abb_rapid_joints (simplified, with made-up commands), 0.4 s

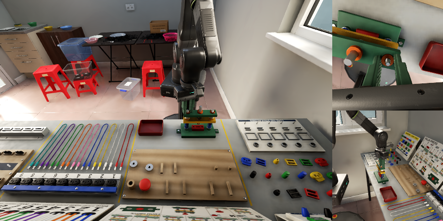R joints -26 30 105 0 45 -11, 439 115 900, 0 0 -100, 61 -80 0, 20. Torso joints 435. Base. Camera 929 207 1318, -71 -28 -64, -33 94 -5
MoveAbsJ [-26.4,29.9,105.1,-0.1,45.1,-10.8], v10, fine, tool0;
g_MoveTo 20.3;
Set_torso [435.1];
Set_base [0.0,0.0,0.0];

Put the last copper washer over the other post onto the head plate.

MoveAbsJ [-26.4,30.0,104.9,-0.1,45.2,-10.8], v10, fine, tool0;
g_MoveTo 35.3;
Set_base [0.1,0.0,0.0];
